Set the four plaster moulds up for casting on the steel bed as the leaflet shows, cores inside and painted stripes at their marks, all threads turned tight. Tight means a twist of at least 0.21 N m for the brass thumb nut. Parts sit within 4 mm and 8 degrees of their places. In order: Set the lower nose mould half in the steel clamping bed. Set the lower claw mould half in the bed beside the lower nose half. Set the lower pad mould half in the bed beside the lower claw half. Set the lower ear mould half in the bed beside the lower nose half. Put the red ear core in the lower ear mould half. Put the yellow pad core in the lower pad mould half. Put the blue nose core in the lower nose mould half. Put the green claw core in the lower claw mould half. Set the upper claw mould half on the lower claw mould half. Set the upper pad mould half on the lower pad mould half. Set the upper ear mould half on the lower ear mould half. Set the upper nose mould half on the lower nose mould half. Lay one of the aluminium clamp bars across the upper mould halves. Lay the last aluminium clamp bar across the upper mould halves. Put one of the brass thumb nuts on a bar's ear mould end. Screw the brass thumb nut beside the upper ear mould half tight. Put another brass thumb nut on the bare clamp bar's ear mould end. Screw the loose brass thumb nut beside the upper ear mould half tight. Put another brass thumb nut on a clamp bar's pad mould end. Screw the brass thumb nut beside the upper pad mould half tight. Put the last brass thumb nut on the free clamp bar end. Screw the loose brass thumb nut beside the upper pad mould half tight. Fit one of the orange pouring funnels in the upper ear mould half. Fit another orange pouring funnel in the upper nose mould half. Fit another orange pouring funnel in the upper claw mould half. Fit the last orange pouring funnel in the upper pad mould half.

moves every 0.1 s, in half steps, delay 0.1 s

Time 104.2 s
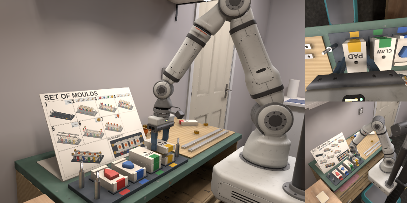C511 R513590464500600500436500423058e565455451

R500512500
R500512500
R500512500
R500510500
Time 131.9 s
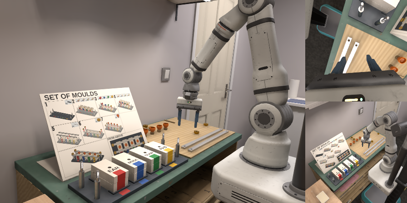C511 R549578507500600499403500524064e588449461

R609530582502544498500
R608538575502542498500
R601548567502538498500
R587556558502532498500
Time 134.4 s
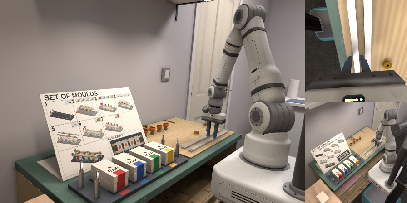C511 R583598531500600500423500564026e594458487

R500522500
R500522500
R500516500
hold
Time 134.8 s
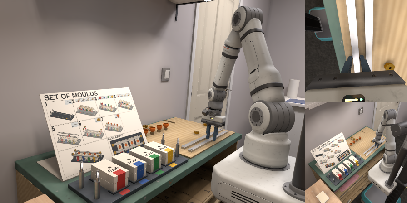C511 R583602531500600500423500564026e593460491

hold
R500500500
hold
R500500500500500500485
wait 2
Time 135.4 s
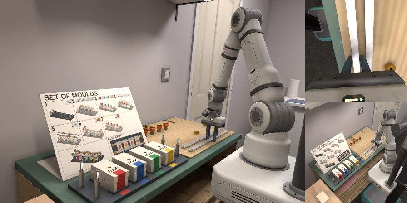C511 R583602531500600500423500564026e593460492

hold
hold
hold
R500488500
R500468500
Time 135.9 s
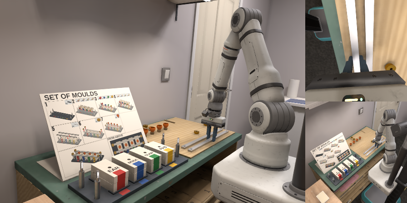C511 R583602531500600500423500564019e593460492

R487442493
R461420481
R433416466
R412426454
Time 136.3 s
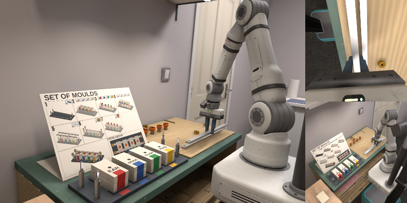C511 R578590528500600500423500564019e593455481

R398440445
R391452439
R389460432
R392466429
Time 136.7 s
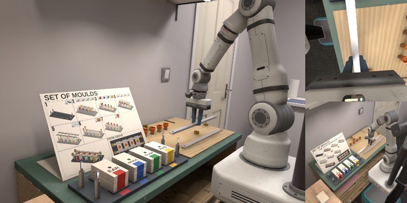C511 R556578517500600501423500564019e591450466

R394470425
R394476421
R397480417
R399484413
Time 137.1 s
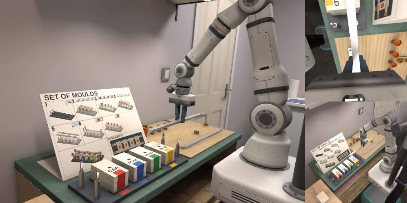C511 R534572501500600501423500564019e586449458

R401486409
R404490405
R406494402498500500500
R410498398
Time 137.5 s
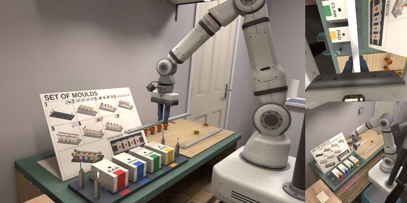C511 R514569482500600501423500564019e579450454

R412502396
R419508395
R424516397
R432524402
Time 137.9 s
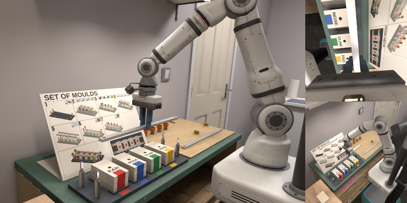C511 R497570461501600501423500564019e569453449

R447530419
R465536445
R480532470
R491522487
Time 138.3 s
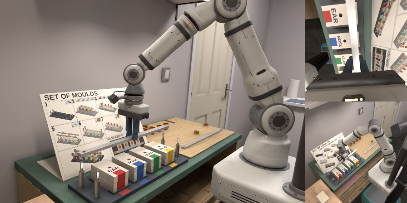C511 R487576447501600500423500564019e558458443

R498510496
hold
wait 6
R500500500
R500502500
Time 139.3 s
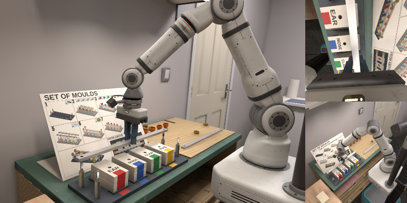C511 R486579446500600500423500564019e556459443

R500504500
R500506500
R500508500
R500508500
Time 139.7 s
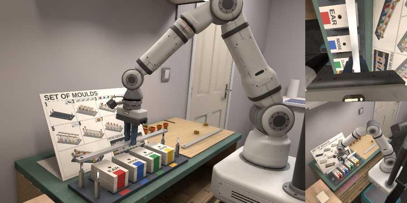C511 R486580446500600500423500564019e555460443

R500508500
R500508500
R502510500
R502510500
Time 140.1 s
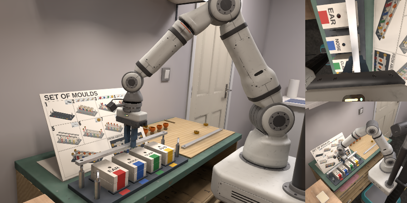C511 R486582446500600500423500564019e554460443

R500508500
R500508500
R500508500
R500508500
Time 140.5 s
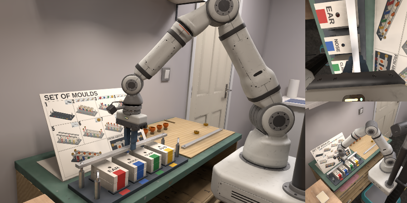C511 R486584446500600500423500564019e552461443

R500508500
R502508500
R502508500
R500508500
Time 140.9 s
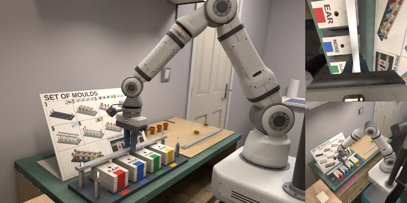C511 R486586446500600500423500564019e551462443

R500508500
hold
hold
hold
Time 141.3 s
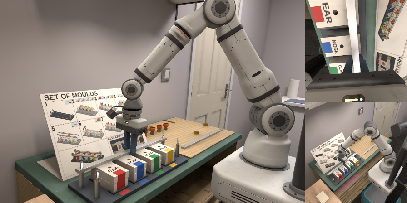C511 R486588446500600500423500564019e550463443

R500500500500500500510
R500500500500500500507
hold
hold
R502488500
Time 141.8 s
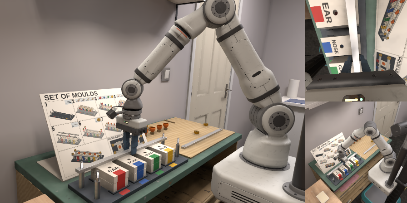C511 R486588446500600500423500564026e550463443

R504464502
R518444520
R546434548
R572444576
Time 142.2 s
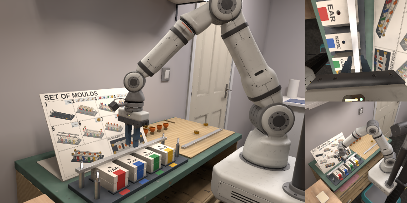C511 R489580448500600500423500564026e555460444

R589464592
R594484598
R596496600
R596504602
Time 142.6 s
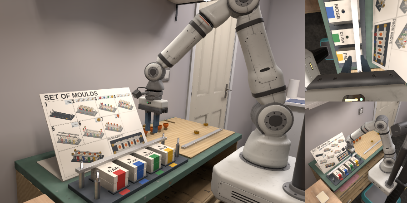C511 R507573467500600500423500564026e571452449

R598512603
R596516602
R598520603
R596522602
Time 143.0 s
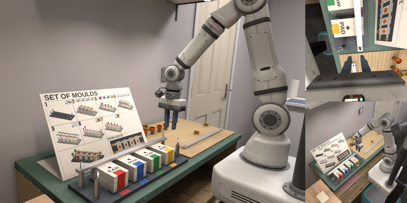C511 R527576488500600499423500564026e581450455

R596526600
R596530600
R596532600
R596536600
